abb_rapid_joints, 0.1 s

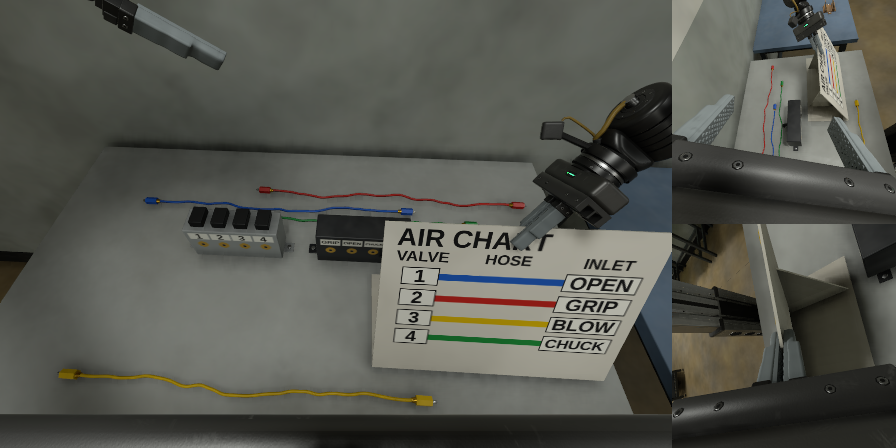R joints -49 133 22 116 -22 49 -97, 386 -273 255, -37 60 -71, 87 -6 -50, 3. L joints 104 44 -61 110 -65 30 -109, 488 110 525, 9 -80 -59, -93 15 -34, 110. Torso joints 822. Base. Head 0 55. Camera 124 0 667, 57 0 -82, 0 -100 0
T_ROB_R: MoveAbsJ [-48.9,132.8,22.0,116.2,-21.6,48.6,-96.5], vmax, fine, tool0;
T_ROB_R: g_MoveTo 2.7;
T_ROB_L: MoveAbsJ [103.8,44.2,-60.5,109.5,-65.2,30.2,-109.3], vmax, fine, tool0;
T_ROB_L: g_MoveTo 110.0;
Set_torso [822.4];
Set_base [0.0,0.0,0.0];
Set_head [0.0,54.9];

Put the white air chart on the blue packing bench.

T_ROB_R: MoveAbsJ [-42.9,130.3,15.5,113.8,-25.7,54.5,-103.4], vmax, fine, tool0;
T_ROB_R: g_MoveTo 0.0;
T_ROB_L: MoveAbsJ [103.8,44.1,-60.5,109.6,-65.2,30.1,-109.2], vmax, fine, tool0;
Set_head [-0.1,54.9];
